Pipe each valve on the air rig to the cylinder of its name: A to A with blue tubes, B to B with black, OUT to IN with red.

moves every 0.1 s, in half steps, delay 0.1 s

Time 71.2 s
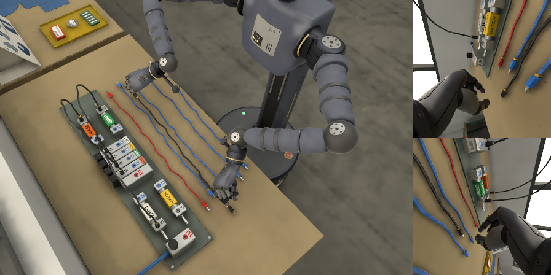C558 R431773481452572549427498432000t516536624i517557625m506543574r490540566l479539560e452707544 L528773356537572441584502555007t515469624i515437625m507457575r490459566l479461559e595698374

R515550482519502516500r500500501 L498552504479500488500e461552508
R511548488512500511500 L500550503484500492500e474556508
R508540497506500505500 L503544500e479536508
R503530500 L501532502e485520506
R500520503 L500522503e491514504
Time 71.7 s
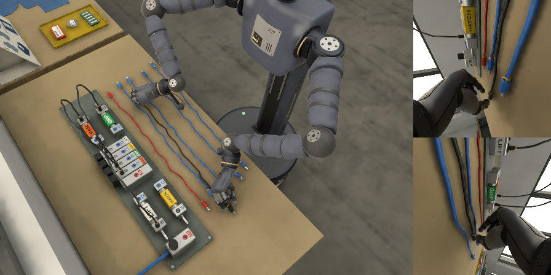C558 R434785479445560558426498432000t515536624i516558626m506544575r490540567l479539559e454715533 L528785356542560432584502554007t515469624i515437625m507457575r490459566l479461559e587708376

R500512500r500500499 L500514500500500500500e497510502
R500506500
L500502500
L500502500t501500500
hold
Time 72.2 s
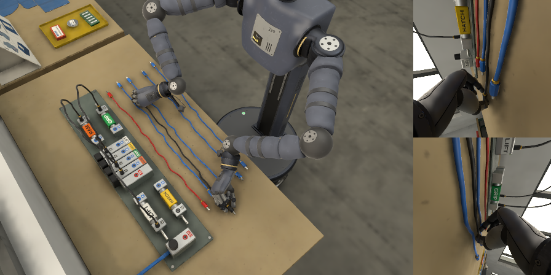C558 R434787479445560558427498432000t515535625i516558626m506544575r490540566l479539559e455716533 L528788356542560432584502554007t514469624i515437625m507457575r490459566l479461559e587709376

Rt501498500i500502500 Lt502500500
R502500499t500493500i499507500
R503500500t500494500
R504500502
R505500504 Lt503499500
R505500504
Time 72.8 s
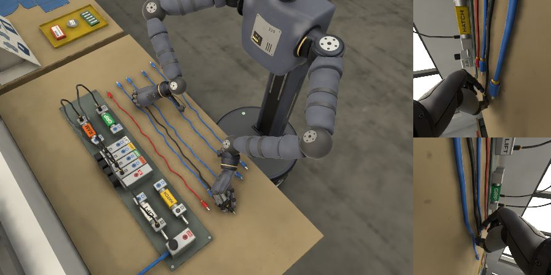C558 R434787479445560558427498432010t515530625i515564626m506544575r490540566l479539559e455716533 L528788356542560432584502554007t514469624i515437625m507457575r490459566l479461559e587709376

R505500504
hold
R501500502
R496500498 Lt504499500
R490500492 Lt504499501
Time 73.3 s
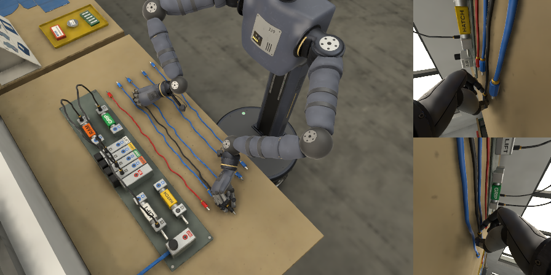C558 R435787480445560558427498432010t515529624i515565626m506544575r490540566l479539559e455716533 L528788356542560432584502554007t514469624i515437625m507457575r490459566l479461559e587709376

R486500488
R488498489
R493500500
R499500513 Lt505500500
R495500521e496492512
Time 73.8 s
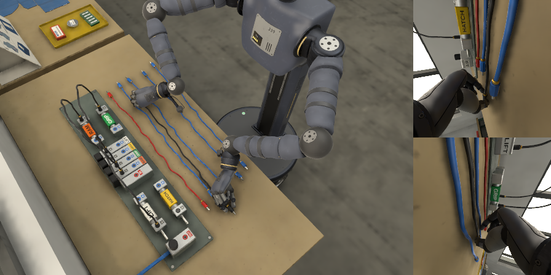C558 R432787479445560558426498432010t515529625i515565626m506544575r490540566l479539559e454716534 L528787356542560432584502554007t514469625i515437625m507457575r490459566l479461559e586709376

R489500520 Lt505500499
R488502514
R491506509
hold
hold
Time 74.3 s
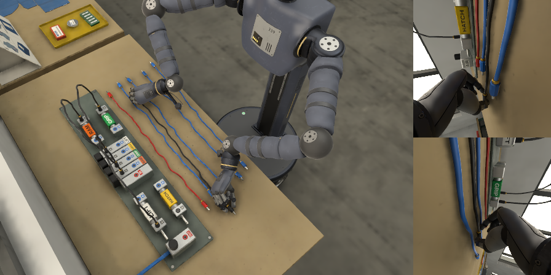C558 R430787483445560558427498432010t514529624i515565626m506544575r490540566l479539559e454715536 L528787356543560432584502554007t514469624i515437625m507457575r490459566l479461559e587709376

Rt501504500i501495500 Lt503497500i500503500
Rt501506500i501493500 Lt501496500i500505500
R500502500i501493500 Li501505500
Rt501506500i501492500 Lt501495500i501506500
Rt501505500i501492499 Li501506500
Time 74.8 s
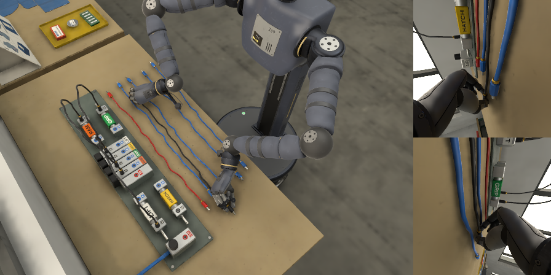C558 R430787483445560558427498432003t514534625i515560627m506544575r490540566l479539559e454715536 L528787356542560432584502554003t514467624i516441626m506457575r490459566l479461559e587709376

R500504500500500500500t501504499i501493498m500500499 Lt501498499i501504498
Rt501509496i502488495m500500497r500500498l500501499 Lt502492497i502510496m500500498r500500498l500500499
Rt502516494i503483493r500500497l500500497 Lt502486495i503515494m500500497r500500497l500500497
R501502502t502517494i503482493m500500497r500500497 Lt502485495i503516494m500500497l501500497
R501496502m500500497r500500497l501500497 L501498502m500500497r500500497
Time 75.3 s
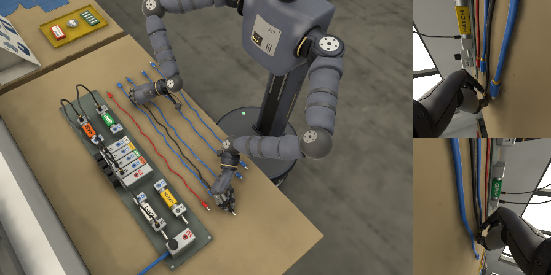C558 R430787482445560558427498432001t514535624i516558626m506544572r490540563l479539557e454715536 L527787356542560432584503554001t515465624i516442626m507456572r490460564l479461557e587709376

R501492502m500500497r500500497 L501492502m500500497r500500497l501499498
R500490500t502511497i502488496m500500497r500500497l501501498 Lm500500497l500500498
Rt501508498i501492497m500500497r500500497l500500498 L500494500t501490497i501511496m500500497r500500497l500500498
Rm500500497l500500498 Lt501494499i500506498m500500497l500500498
Rm500500497r500501498l500501498 Lm500500497r500499497l500499498
